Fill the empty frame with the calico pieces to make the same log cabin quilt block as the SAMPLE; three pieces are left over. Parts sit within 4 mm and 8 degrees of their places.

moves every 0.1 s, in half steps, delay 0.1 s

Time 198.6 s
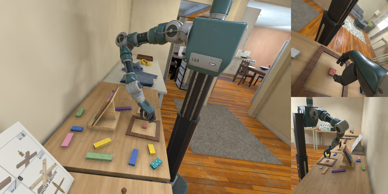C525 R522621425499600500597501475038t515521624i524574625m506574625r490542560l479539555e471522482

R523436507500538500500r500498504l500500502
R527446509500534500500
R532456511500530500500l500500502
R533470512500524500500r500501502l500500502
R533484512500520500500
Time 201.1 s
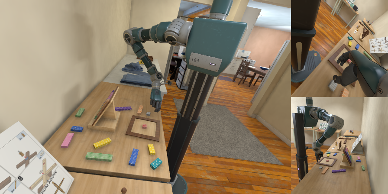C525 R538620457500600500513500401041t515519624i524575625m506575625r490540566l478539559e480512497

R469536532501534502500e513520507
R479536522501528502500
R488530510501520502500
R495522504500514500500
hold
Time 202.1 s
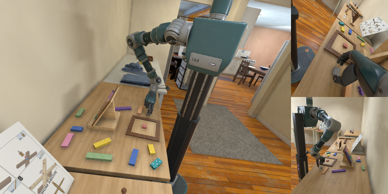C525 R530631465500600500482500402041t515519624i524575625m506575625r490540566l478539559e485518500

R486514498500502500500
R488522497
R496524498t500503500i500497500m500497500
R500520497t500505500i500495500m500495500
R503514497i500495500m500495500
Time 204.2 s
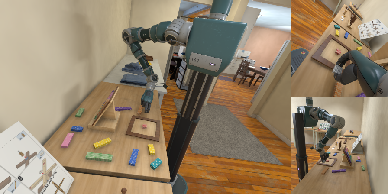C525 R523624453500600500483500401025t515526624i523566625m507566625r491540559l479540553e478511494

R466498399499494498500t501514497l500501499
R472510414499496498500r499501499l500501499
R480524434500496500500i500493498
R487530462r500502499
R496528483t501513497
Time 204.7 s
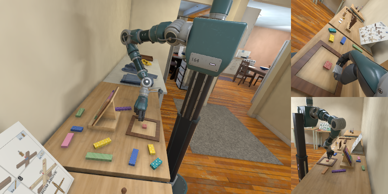C525 R514625427501600500489501401025t515527624i523566625m506566625r490541557l478542551e477516492

R501518494t501512497i499494499
Ri499495499m500495498
Rt501511497
hold
R503500500500498500500
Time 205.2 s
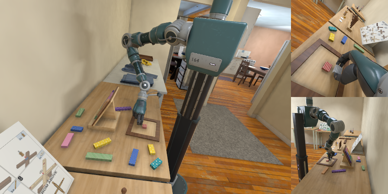C525 R513629424500600500490500401025t515526624i524566625m506566625r490543556l478542551e479520492

R506508501t501512497
R507518502498498501500t501513497i499493498m500494498
R508522501
R506520501t501514496
R506516498
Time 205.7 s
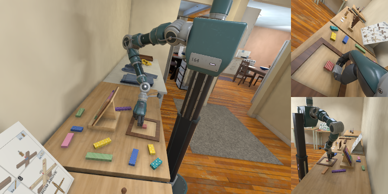C525 R514632425500600500491500400025t515526624i524566625m506566625r490543556l478542551e481523493

R506512498
R506508498
hold
R502502499
hold
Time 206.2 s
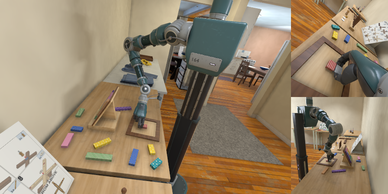C525 R515635425500600499491499400025t515527624i524566625m506566625r490543556l478542551e482526493

hold
R502500499503500500500t501510498i500495499m500495499
Rt500503500i500498500m500498500
Rt500499500i500501500m500501500
R502498499t500499500
R502490499t500499500i500502500m500502500
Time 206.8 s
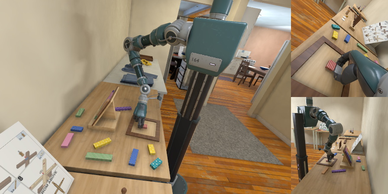C525 R515635425500600500491500400027t515525624i524567626m507567625r490543556l478542551e482526493

R503480497t500498500i500503500m500503500
R504462492498498501500t500496500i500505500m500505500r500499501l500499501
R506450482498496501500t500498500i500502500m500502500r500499502l500500503
R516452459500492500500t500494500i500506500m500506500r500498506l501498505
R527464435502488499500t500489500i500511500m500511500r500499504l500499503
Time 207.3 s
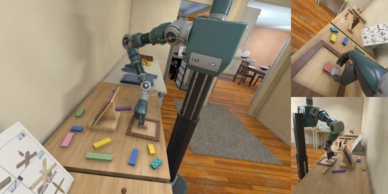C525 R515629424500600500492500400034t514522624i524571625m507571625r490542556l478542551e479521492

R535482418502486499500t501484500i500516500m500516500l501498505
R537498412500486500500t501486500i500514500m500514500r500500502
R537504409500486500500i500509500l501499503e504570453
R539504408500484500500t500496500r500500502l500500502
R537506406500484500500r500500502
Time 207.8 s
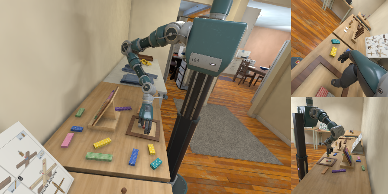C525 R522623405500600500503500400067t515506624i524588626m507588625r490541562l479539558e479534484

R537510412500484500500r500500502
R531522427500486500500r500500502
R524532447500490500500
R515532470500492500500r500499501
R508526488500494500500
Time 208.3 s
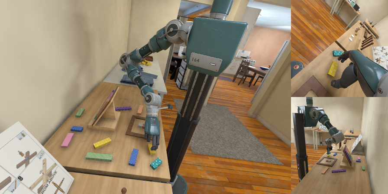C525 R531628382500600501518501402071t515504624i524590626m507590625r490541565l478539559e482550468

R503516497
hold
hold
hold
R504508502497500500500
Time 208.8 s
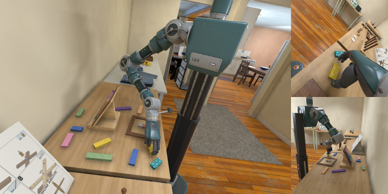C525 R532632380500600501520501402071t515504624i524590626m507590625r490540566l478539559e483552466

R504518502t500502500i500498500m500497500
R504524502t500505500i500493500m500495500
R504522499i500491500
R503514500t500504500i500496500m500495500
Rt500504500i500496500m500495500
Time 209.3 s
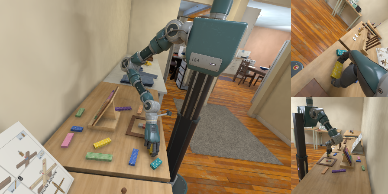C525 R532637380500600500520500402061t515508624i524583626m507585625r490540566l478539559e484554466

Rt500504500
Rt500499500i499500500m500499500
Rt500505500i500498500m500498500
Rt500511499i499496499m500495499r500500498l501500497
R503498500t501515499i500493500m499494499r500500497
R503488500i499494499m499494498
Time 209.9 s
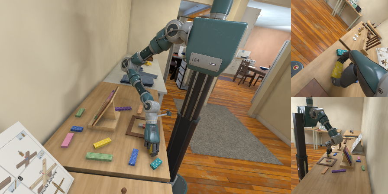C525 R532637380500600500520500402056t515510624i524581626m507582626r490540565l479539559e485554466

R502476499t501515498i500491499m500491498r500500497l501500498
R500458500498506501500t501514499r500500497l501500498
R500444500500514500500m500492499l500500498e488482514
R500436503500524500500t501513499i499493500m499493499r500500497l500500498
R494434502500532500500t500512499i499494500m499494499l500500498
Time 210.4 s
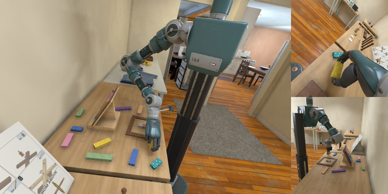C525 R532626380500600500513500401055t515511624i524580625m507580625r490540560l479539555e483552468

R492436506500536500500t500511499i499495500m500495499r500501497l500501498
R485440507500538503500t500510499l500501498
R478444510500538503500
R470450517501538502500m500496499r499501499l500501499
R459462523501538502500l500501499
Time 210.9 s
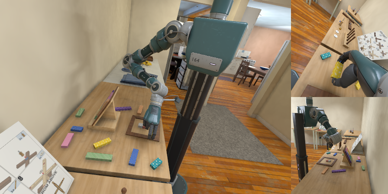C525 R527610383500600499479499402055t515510624i523580626m507580625r490540557l479541552e485550474

R453476525500536500500r500501499
R450492530500536500500e487466526
R449504533501538502500
R451512534501538502500t501511499m500495499r500502499
R454516539500538500500
